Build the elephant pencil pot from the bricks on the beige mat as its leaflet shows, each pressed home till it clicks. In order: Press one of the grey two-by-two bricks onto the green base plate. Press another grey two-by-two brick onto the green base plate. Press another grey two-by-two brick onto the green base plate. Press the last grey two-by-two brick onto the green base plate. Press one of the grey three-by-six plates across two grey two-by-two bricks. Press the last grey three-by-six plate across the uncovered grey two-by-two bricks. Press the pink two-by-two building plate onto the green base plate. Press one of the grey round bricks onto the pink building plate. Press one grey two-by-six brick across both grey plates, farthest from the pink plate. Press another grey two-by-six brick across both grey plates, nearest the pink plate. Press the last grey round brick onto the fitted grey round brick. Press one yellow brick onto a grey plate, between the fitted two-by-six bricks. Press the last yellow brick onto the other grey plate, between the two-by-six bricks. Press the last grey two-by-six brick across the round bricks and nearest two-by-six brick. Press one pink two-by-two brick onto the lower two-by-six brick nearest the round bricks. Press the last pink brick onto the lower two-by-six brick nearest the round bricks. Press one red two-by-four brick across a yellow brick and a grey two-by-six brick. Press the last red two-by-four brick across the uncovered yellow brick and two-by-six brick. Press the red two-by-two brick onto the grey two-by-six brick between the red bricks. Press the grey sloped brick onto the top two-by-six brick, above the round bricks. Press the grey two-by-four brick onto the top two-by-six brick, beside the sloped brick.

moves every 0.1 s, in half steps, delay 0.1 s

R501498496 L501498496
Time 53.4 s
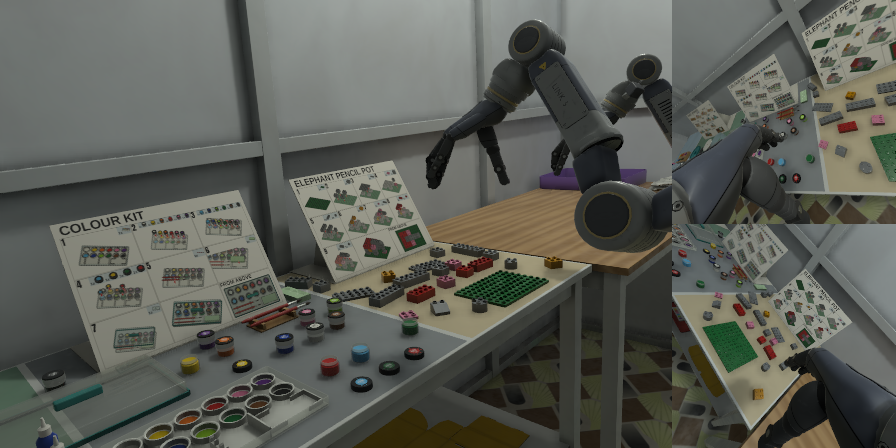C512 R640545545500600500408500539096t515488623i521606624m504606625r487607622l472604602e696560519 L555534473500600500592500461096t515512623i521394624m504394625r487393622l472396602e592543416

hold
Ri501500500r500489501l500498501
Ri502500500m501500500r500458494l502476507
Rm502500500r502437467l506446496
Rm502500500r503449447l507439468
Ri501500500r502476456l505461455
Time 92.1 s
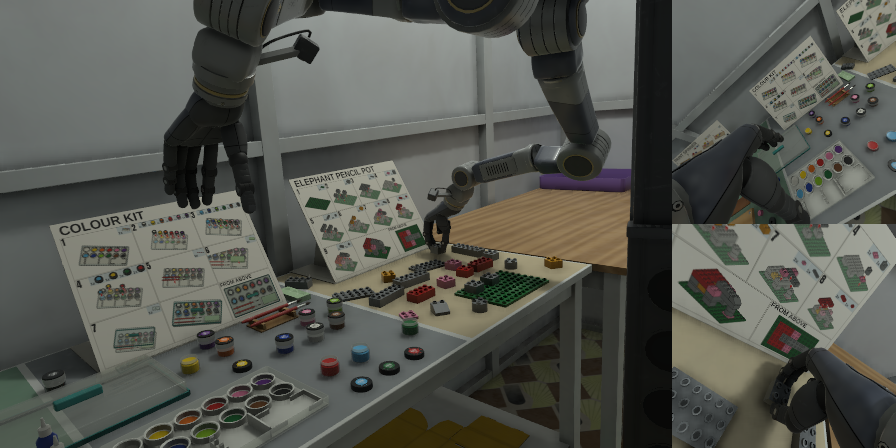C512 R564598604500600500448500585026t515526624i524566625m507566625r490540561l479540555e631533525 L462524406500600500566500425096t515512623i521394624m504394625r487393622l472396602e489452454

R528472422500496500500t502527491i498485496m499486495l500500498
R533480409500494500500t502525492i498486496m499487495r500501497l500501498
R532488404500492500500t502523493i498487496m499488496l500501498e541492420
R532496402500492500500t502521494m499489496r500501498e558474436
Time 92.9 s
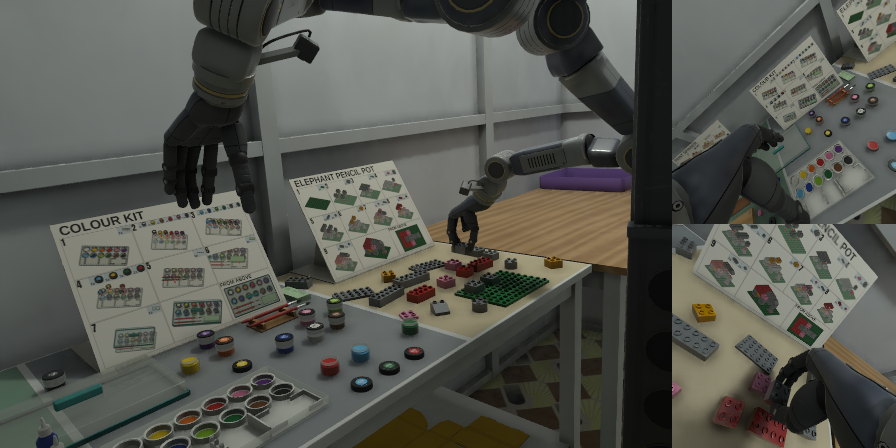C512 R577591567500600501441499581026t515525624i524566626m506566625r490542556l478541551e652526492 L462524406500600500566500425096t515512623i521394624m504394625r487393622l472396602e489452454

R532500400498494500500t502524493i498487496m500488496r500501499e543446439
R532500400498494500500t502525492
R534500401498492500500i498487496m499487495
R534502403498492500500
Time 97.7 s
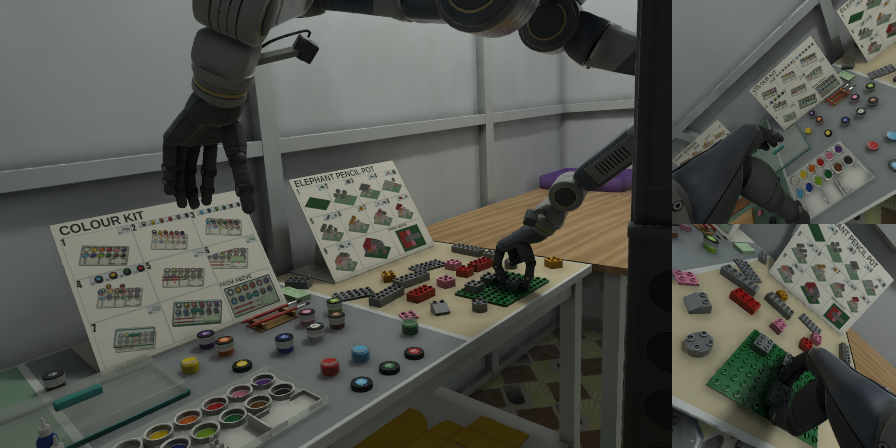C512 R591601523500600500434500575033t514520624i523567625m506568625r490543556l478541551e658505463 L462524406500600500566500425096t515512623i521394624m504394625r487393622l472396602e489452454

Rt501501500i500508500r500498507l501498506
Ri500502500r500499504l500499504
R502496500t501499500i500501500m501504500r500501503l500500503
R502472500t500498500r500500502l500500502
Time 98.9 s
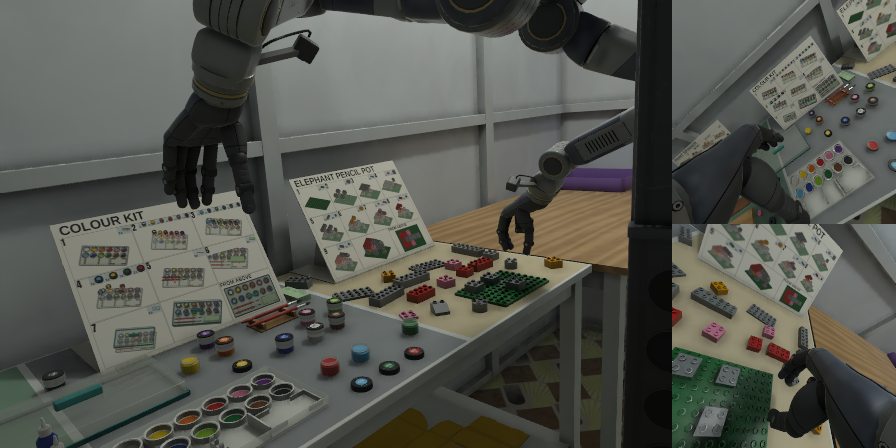C512 R600587544500600499464501593044t515517624i523576625m507577625r490540565l479539559e655509462 L462524406500600500566500425096t515512623i521394624m504394625r487393622l472396602e489452454

R537500591500546498500e437580528
R526500583500548500500e426580534
R515500577502550500500e411578537
R503500566502552498500e408570543
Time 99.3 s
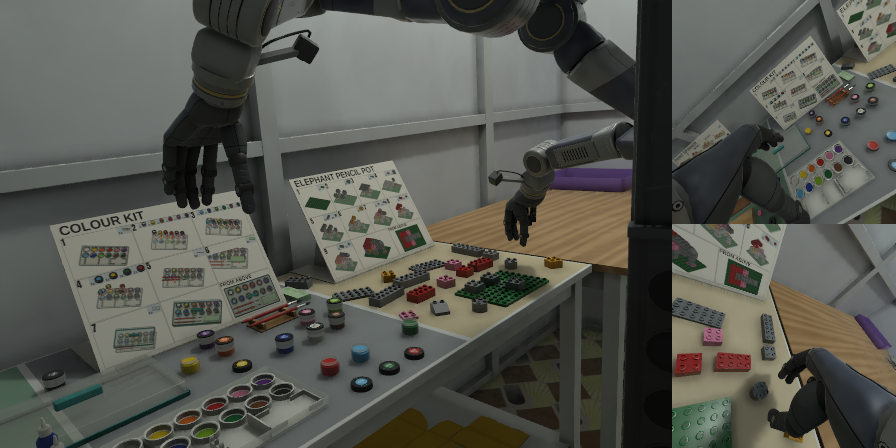C512 R607587564499600499499501600044t515517624i523576625m507577625r490540566l479539560e641526467 L462524406500600500566500425096t515512623i521394624m504394625r487393622l472396602e489452454

R491498553500552498500
R481498543500550498500
R474500538500550498500
R470500535500550498500
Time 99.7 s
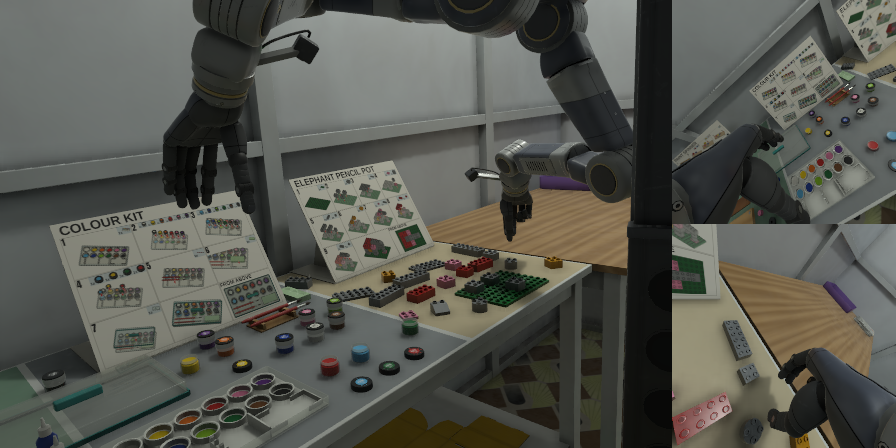C512 R605587576499600500538500593044t515517624i523576625m507577625r490540566l479539560e623539477 L462524406500600500566500425096t515512623i521394624m504394625r487393622l472396602e489452454

R469502534500550500500
R471510531500546500500
R474518525500540500500
R485530515500524500500
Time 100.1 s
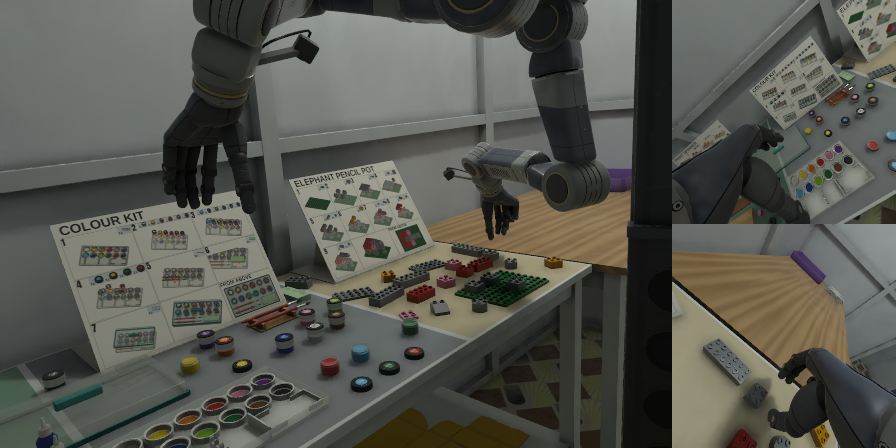C512 R599588584500600500569500572044t515517624i523576625m507577625r490540566l479539560e608544490 L462524406500600500566500425096t515512623i521394624m504394625r487393622l472396602e489452454

R494536507500510500500
R502524500
hold
hold
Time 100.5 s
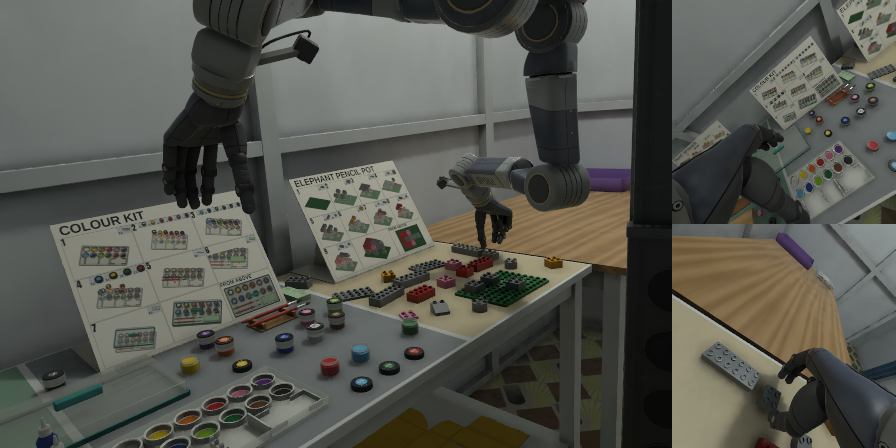C512 R597594586500600500577500563044t515517624i523576625m507577625r490540566l479539560e604544495 L462524406500600500566500425096t515512623i521394624m504394625r487393622l472396602e489452454

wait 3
R500500498
hold
R500500500
hold
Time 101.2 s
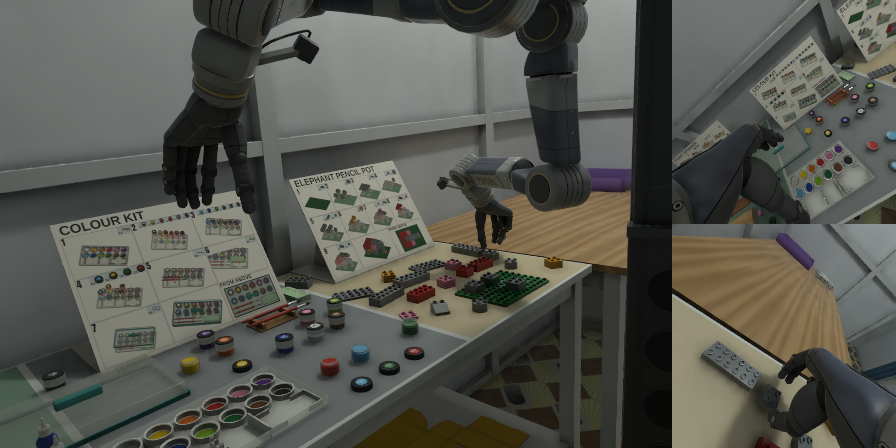C512 R596594586500600500577500564044t515517624i523576625m507577625r490540566l479539560e604544495 L462524406500600500566500425096t515512623i521394624m504394625r487393622l472396602e489452454

hold
hold
R502516498
R502532498
R502534498
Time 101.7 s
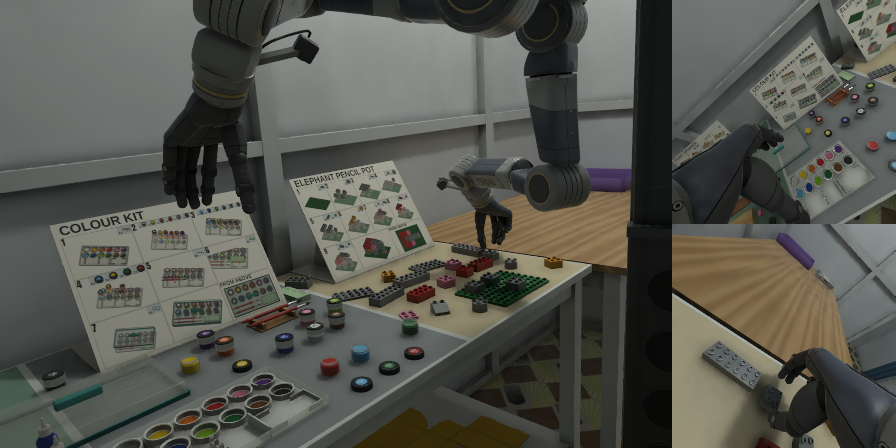C512 R596596586500600500577500564044t515517624i523576625m507577625r490540566l479539560e604544495 L462524406500600500566500425096t515512623i521394624m504394625r487393622l472396602e489452454

R500528498500502500500t500504500i500496500m500496500
R500516498t500512500i500489500m500488500
Ri500489500
Rt500502500i500499500m500499500
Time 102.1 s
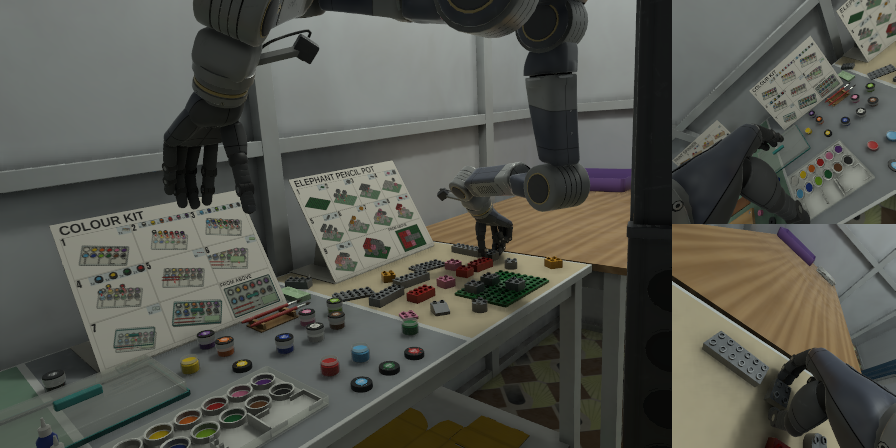C512 R596602586500600500578500563036t515521624i523572625m507572625r490540566l479539560e603544495 L462524406500600500566500425096t515512623i521394624m504394625r487393622l472396602e489452454

Rt501514496i500495498m499495497r500500498l500501498
Rt503528490i499488496m499489495r500500497l501500497
Rt504535485i498482494m499483493l501500497
Rt504533487r500500497l501501497
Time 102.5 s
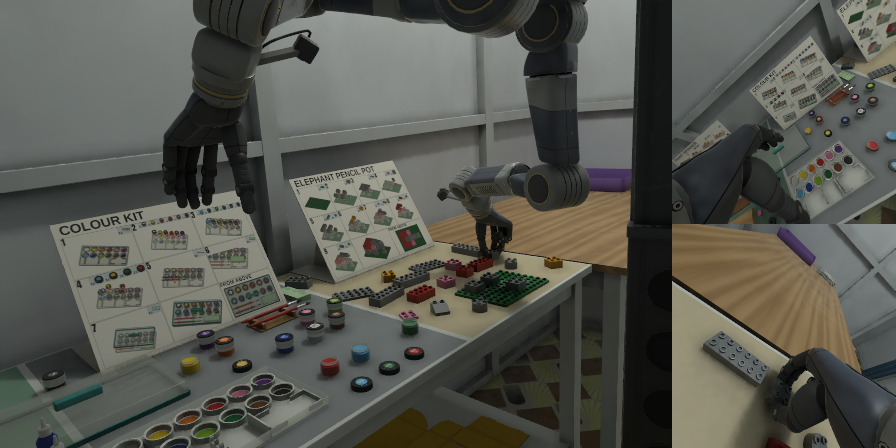C512 R596602586500600500578500563027t515527624i524569625m506569624r490540564l479539558e603544495 L462524406500600500566500425096t515512623i521394624m504394625r487393622l472396602e489452454

R502498498t504533486i498481494m499482493r500500497l501501497
R502490498
R500480498r500500497l500500498
R499468494500496500500
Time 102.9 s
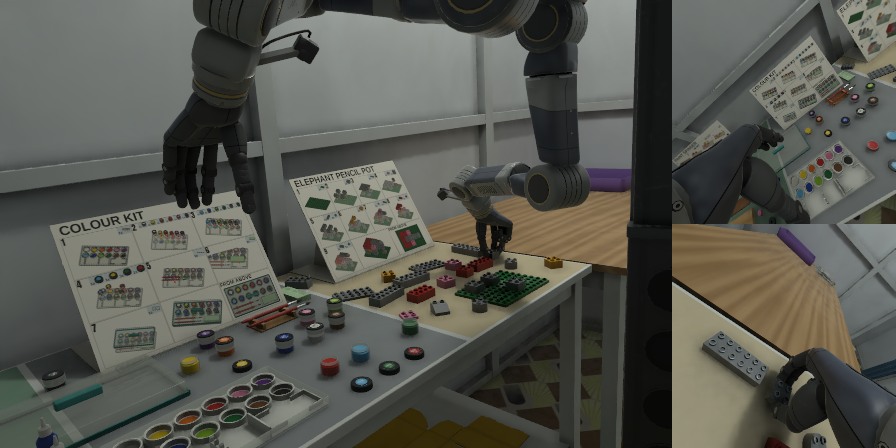C512 R597601586500600500578500563025t515528624i524568625m506568624r490540561l479540555e603544495 L462524406500600500566500425096t515512623i521394624m504394625r487393622l472396602e489452454

R497460483500490500500t503532487i497482495m499483494r500501497l500500498
R492464458500474500500t503531488m499484494l500501498
R486472430500456500500t503530488i498483495r500501498
R485482415500448500500t503529489m500485494l500501499
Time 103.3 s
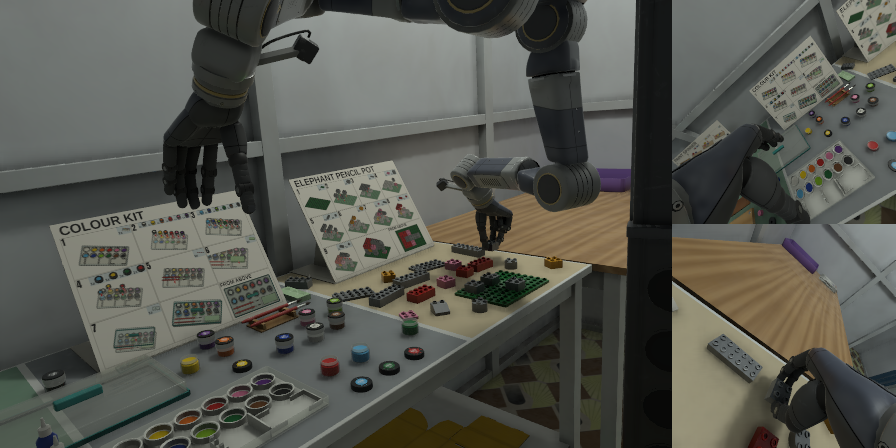C512 R595593580500600500568500574025t515528624i523568625m506568625r490541558l479541552e615543486 L462524406500600500566500425096t515512623i521394624m504394625r487393622l472396602e489452454

R483492413500448500500t503527490i498484496m500486495r499501499l500501499
R483498413500448500500i498485496
R481500414500448502500t502526491r500501499e598444461
R482500417500446502500t502525491m500487495r500501499e593438472
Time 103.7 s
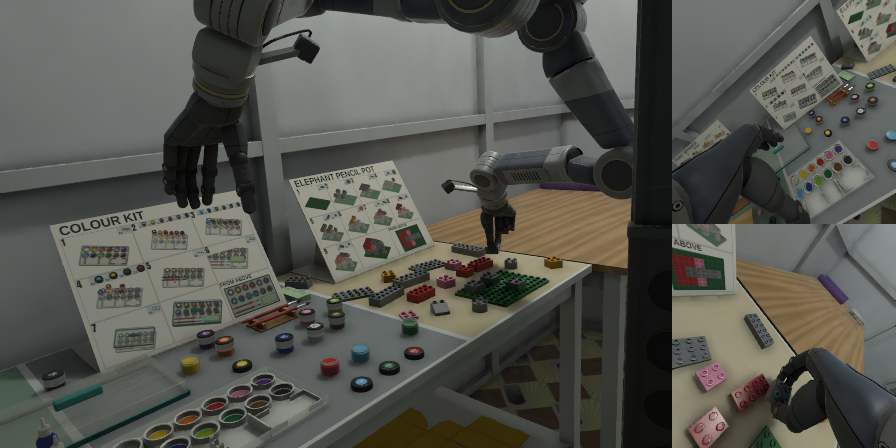C512 R591591563501600501538499592026t515528624i523568626m506568625r490542557l478542551e631535476 L463524406500600500566500425096t515512623i521394624m504394625r487393622l472396602e489452454

R482498417500446500500t502524492i498486496e584436480
R483498415498448500500e574436488
R483500415498448502500t502524492e566436497
R483498415500448502500r500501500e560440504
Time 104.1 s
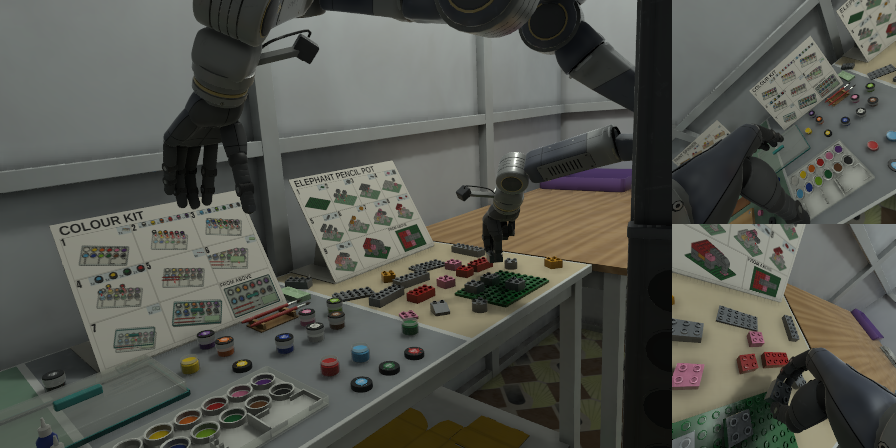C512 R587591544501600500498500600026t515527624i523568625m507568625r490543556l478542551e650521472 L462524406500600500566500425096t515512623i521394624m504394625r487393622l472396602e489452454

R483498415500448500500e553444511
R483500415500448500500t502526491e544450515
R484504417498448502500
R485510422498452502500
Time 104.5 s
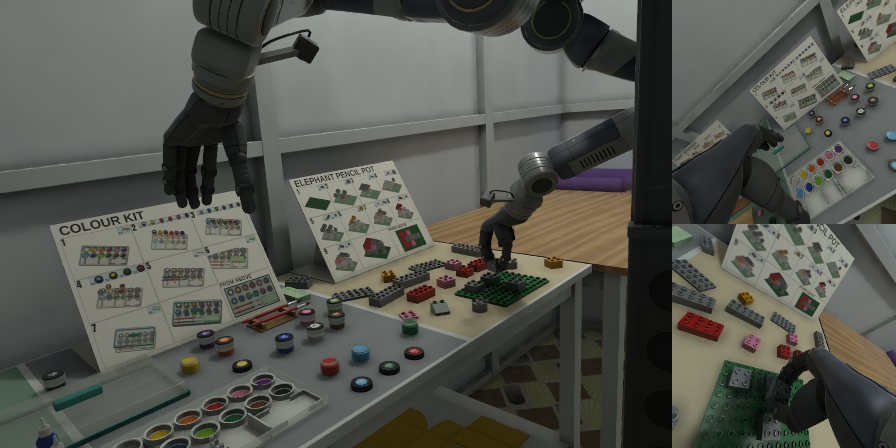C512 R583591526501600501459500591026t515527624i523568625m507568625r490543556l478542551e661509474 L462524406500600500566500425096t515512623i521394624m504394625r487393622l472396602e489452454

R487518432500458500500
R493530456500472500500
R498536481
R499524496500498502500i499485495
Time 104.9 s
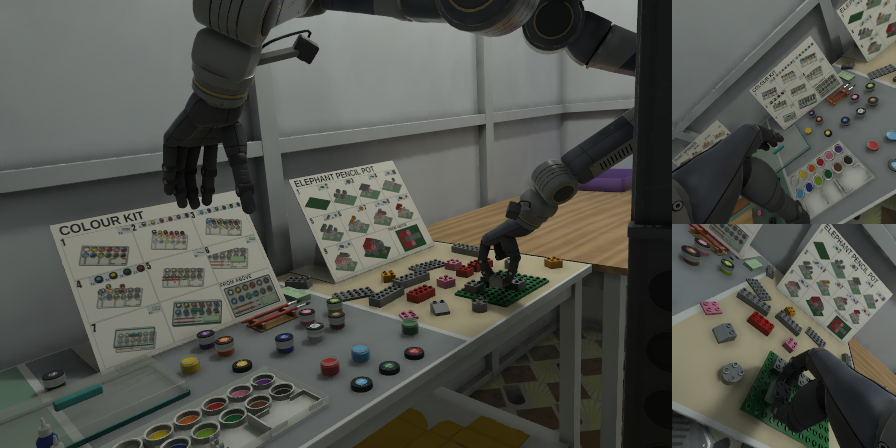C512 R580595512501600501434500575026t515527624i523568625m507568625r490543556l478542551e665506477 L462524406500600500566500425096t515512623i521394624m504394625r487393622l472396602e489452454

hold
hold
hold
R502500498t503527491m499486495
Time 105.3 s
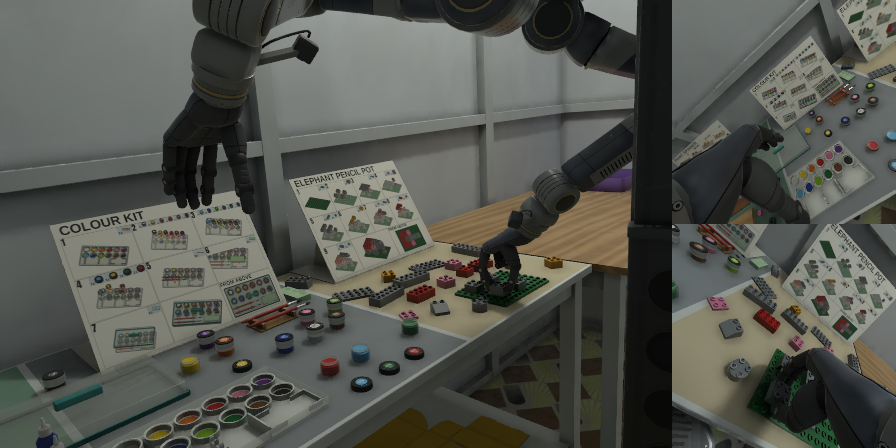C512 R579598511500600500433500574026t514527624i524567625m507568625r490543556l478542551e663507476 L462524406500600500566500425096t515512623i521394624m504394625r487393622l472396602e489452454

hold
hold
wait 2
R502502500500502500500
R502506502500504500500
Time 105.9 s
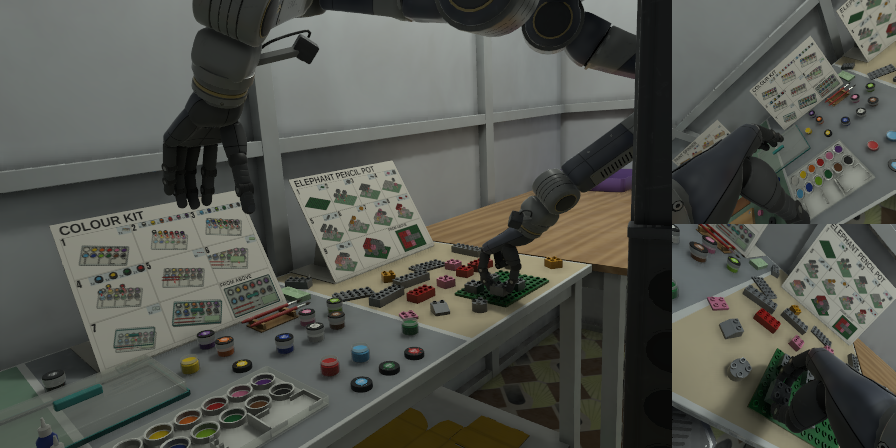C512 R580598511500600500433500574026t514527624i524567625m507568625r490543556l478542551e663507476 L462524406500600500566500425096t515512623i521394624m504394625r487393622l472396602e489452454

hold
R502504500
R502504498t504527490i498487496m499487495
R502506500
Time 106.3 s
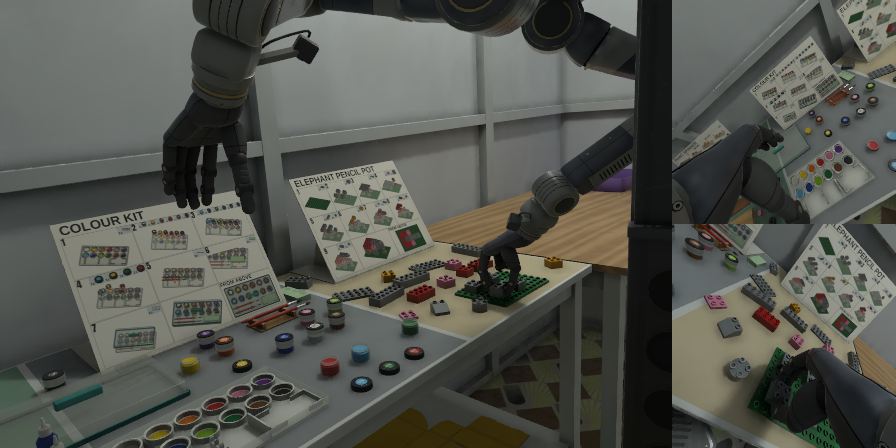C512 R580599511500600500434500575026t514527624i524567625m507568625r490543556l478542551e663508475 L462524406500600500566500425096t515512623i521394624m504394625r487393622l472396602e489452454

R502512500
R502518500t504528490i498486496
R502522498t505530489i498486496m499486495
R504522501t505531488i498485495e494512501
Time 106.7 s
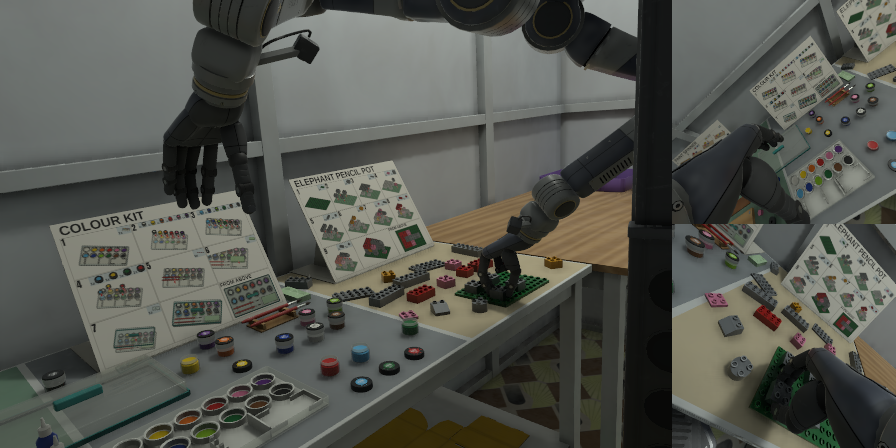C512 R579601511500600501434499575026t514526624i523567625m507567624r490543556l478542551e662509475 L462524406500600500566500425096t515512623i521394624m504394625r487393622l472396602e489452454

R504522499t505533487m499486494e495510503
hold
Rt505534486i499484495m499485494
Rt505535486
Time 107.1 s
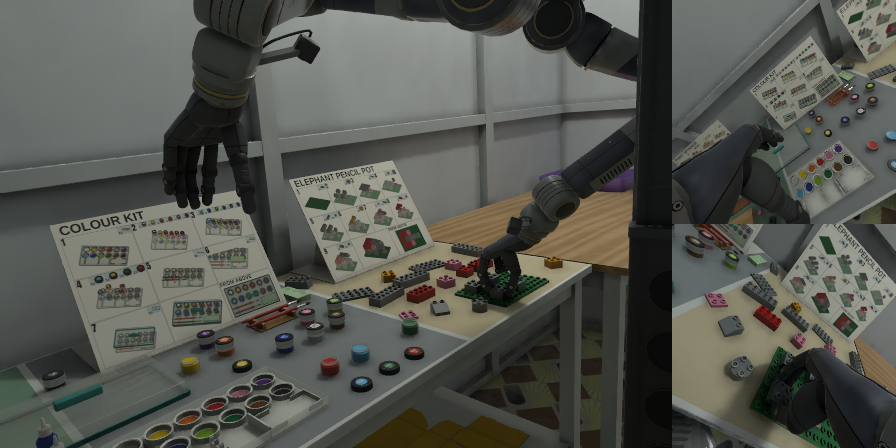C512 R579601511499600501434499576025t514526623i523567624m506567624r490543556l478542551e662509475 L463524406500600500566500425096t515512623i521394624m504394625r487393622l472396602e489452454

Rm499484494
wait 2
R504514501
R504508499
R504504499
R504502501t504527491i498488497m500488496
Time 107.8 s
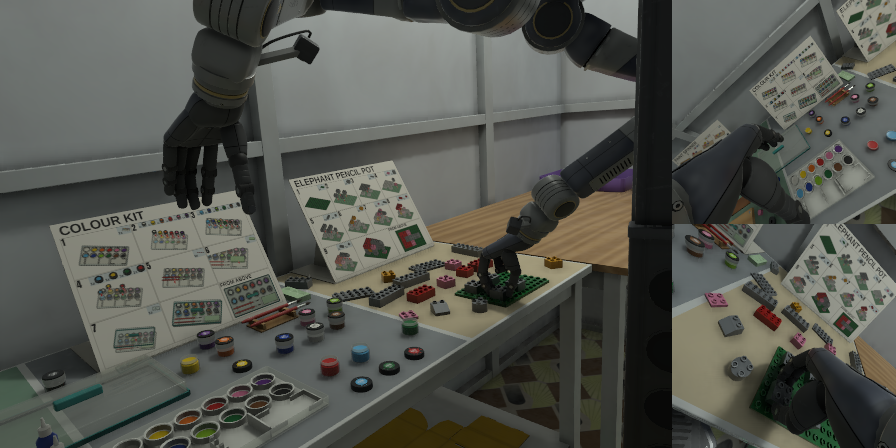C512 R579601511500600500434500575025t514526624i524567625m505567624r490543556l478542551e662509475 L462524406500600500566500425096t515512623i521394624m504394625r487393622l472396602e489452454

R504500501t501509498i499496499m500496499
Rt500499500i500501500m500501500
Rt500498500i500502500m500502500
R502502498t500497500i500503500m500503500
Rt500496500i500504500m500503500
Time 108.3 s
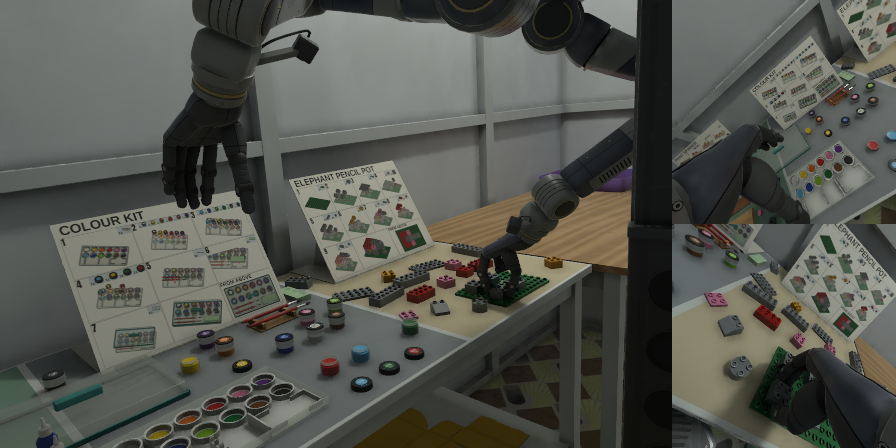C512 R580601511500600500434500575030t514524624i523569625m506569625r490543556l478542551e662509475 L462524406500600500566500425096t515512623i521394624m504394625r487393622l472396602e489452454

Rm500503500
hold
R502498500i501502500
R502480500
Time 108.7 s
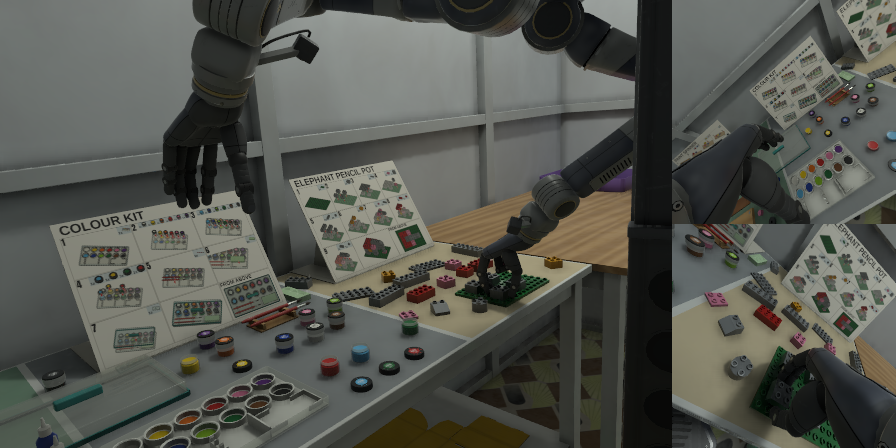C512 R580601511500600500434500575036t514521624i523571625m506572625r490543556l478542551e662509475 L462524406500600500566500425096t515512623i521394624m504394625r487393622l472396602e489452454

R502460500t500499500r500499502l500499501
R502448498t501499500r500500504l500499503
R502448498m500501500r500499504l500499503
R502456498i500500501r500497504l501498506
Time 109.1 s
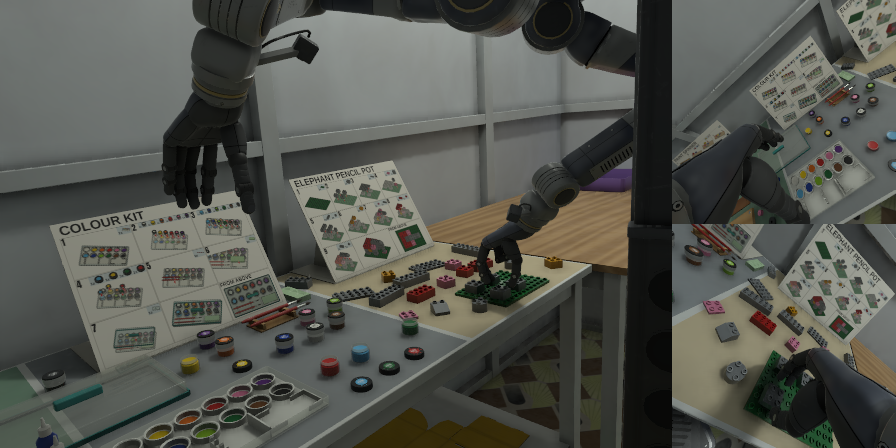C512 R580594511500600500434500576038t514520624i524573625m506573625r490543558l478541552e665505476 L462524406500600500566500425096t515512623i521394624m504394625r487393622l472396602e489452454

R500466500t501500501r500497504
R502480500i499501501r500499504l500500503
Rr500501503l500500502
Rr500500502
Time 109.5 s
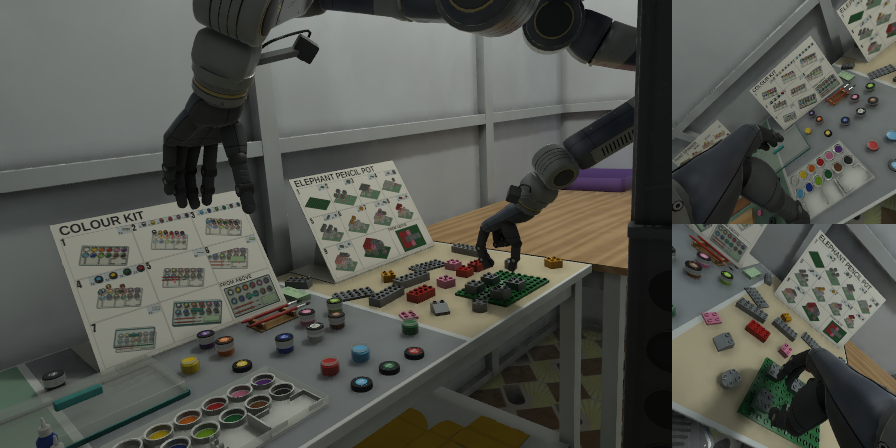C512 R580586511500600500434500575039t515519624i524573626m506574625r490540563l479539558e667501477 L462524406500600500566500425096t515512623i521394624m504394625r487393622l472396602e489452454

Rr500500502
hold
Rt500497501i500505501m500496498
Rt500487501i498515501m499484488
Rt500476500i495523500m499471468
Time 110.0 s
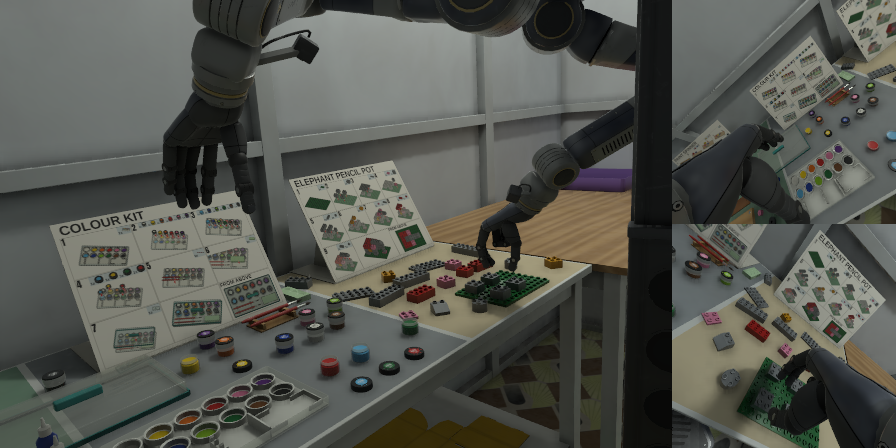C512 R580586511500600500434500575043t515516626i523580627m505567621r490540566l478539559e667501477 L462524406500600500566500425096t515512623i521394624m504394625r487393622l472396602e489452454

Rt500473498i495525497m500476459
Rt500480497i494517496m501488465
Rm501498485
Rm501499494
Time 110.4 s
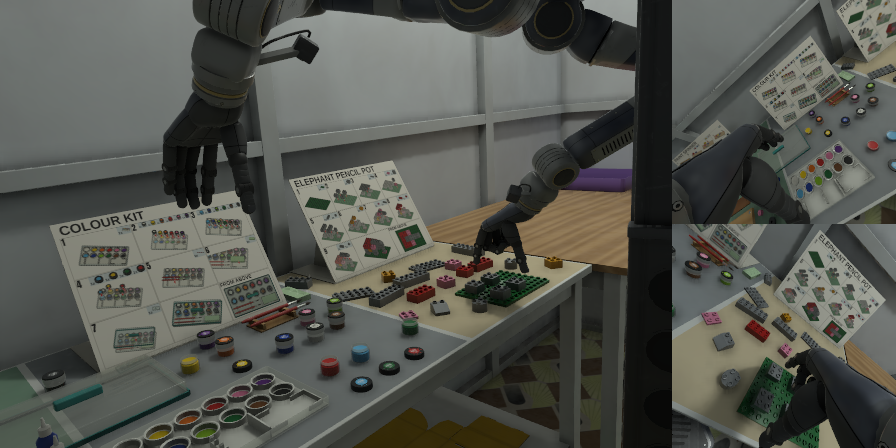C512 R580586511500600500434500575069t515490624i517604624m506544579r490540566l478539559e667501477 L462524406500600500566500425096t515512623i521394624m504394625r487393622l472396602e489452454

Ri499501500m500500496
hold
hold
R496478509t500504501i500490502e507500518
